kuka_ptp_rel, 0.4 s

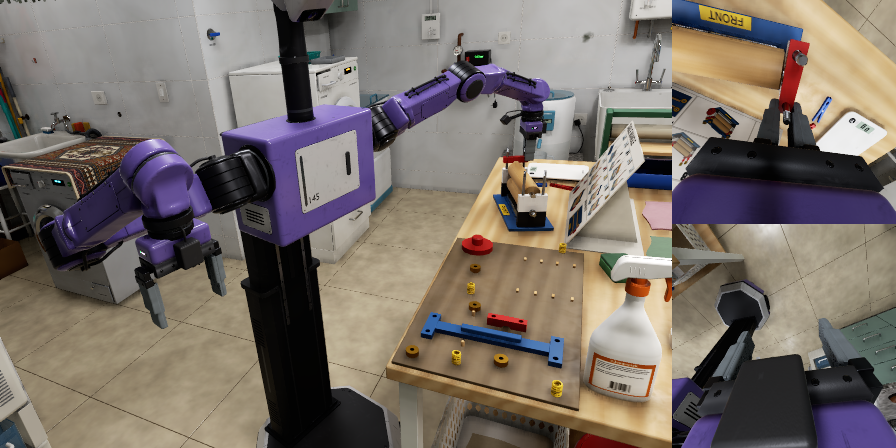R joints 114 118 96 132 -5 -163 91, 259 -460 270, 0 0 -100, 0 -100 0, 94. L joints 131 53 -60 46 49 -84 -20, 268 811 156, 0 0 -100, -58 81 0, 17. Torso joints 803. Base. Camera 864 -729 661, -64 64 -42, 73 68 -9

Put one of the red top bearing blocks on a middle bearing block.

R: PTP_REL {A1 0.02, A2 -0.05, A3 -0.04, A4 -0.02, A5 -0.03, A6 0.02, A7 0.02}
L: PTP_REL {A1 -1.64, A2 0.88, A3 1.62, A4 -0.44, A5 -0.42, A6 1.16, A7 -0.34}
L: GRIP(8.8)
